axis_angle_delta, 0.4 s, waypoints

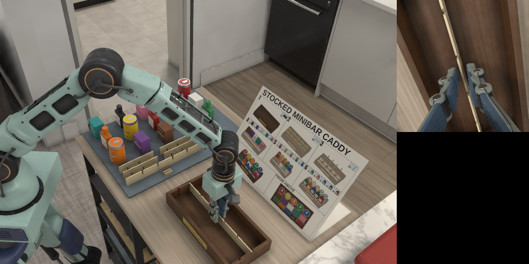R 594 46 931, -1 0 -100, -79 -61 1, 16. Base. Camera 541 -671 1909, -1 74 -67, 100 4 2

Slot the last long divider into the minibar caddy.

position: -0.4 0.4 2.5; rotation: 0.03 0.03 1.00 1.0
base: 0.0 0.0 0.0
